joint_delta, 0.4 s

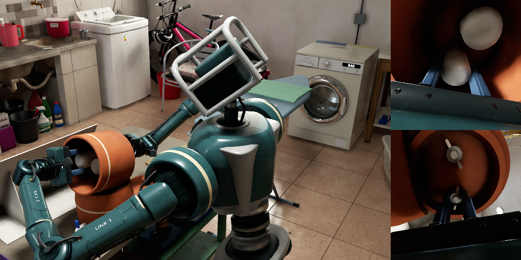R joints 94 29 -126 93 58 56 108, 464 42 219, 0 97 24, -18 -24 95, 20. L joints 49 54 -40 96 -45 68 -141, 467 147 244, -1 -97 -24, -25 23 -94, 48. Torso joints 416. Base. Camera -447 901 865, 50 -76 -41, -84 -55 0

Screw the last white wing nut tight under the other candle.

R500504500503499496492515 L500500500499505504501497
